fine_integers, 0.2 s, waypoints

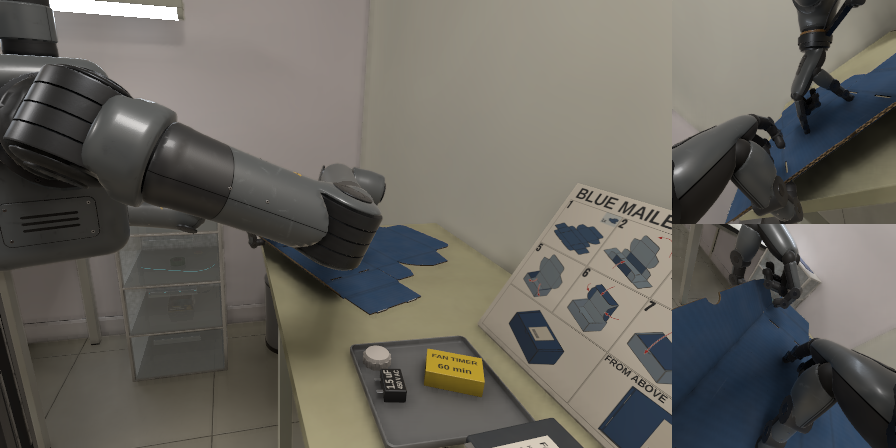R 581 57 14, 10 1 -100, 4 100 2, 72, tips 16 -14 122, 29 106 123, 6 44 75, -13 40 67. L 466 163 42, 38 2 -93, -93 -4 -38, 30, tips 18 -14 109, 27 -77 109, 6 -44 75, -13 -40 67. Base. Camera 74 -711 407, 52 79 -32, 84 -53 4
58099,5728,1439,682,30449,231,7227,1634,-1380,12150,2907,10605,12324,560,4389,7484,-1310,4021,6658,46567,16331,4227,-20478,19624,-3781,3032,1779,-1372,10856,2677,-7726,10855,560,-4383,7483,-1311,-4034,6668,0,0,0

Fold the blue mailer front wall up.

58014,5634,-166,662,30533,-169,6992,1809,-1183,12244,2861,10474,12387,560,4398,7538,-1309,4018,6590,49509,16533,6015,-20513,19660,-3739,2863,1682,-1578,10757,2682,-7687,10912,560,-4391,7537,-1315,-4039,6723,0,0,0
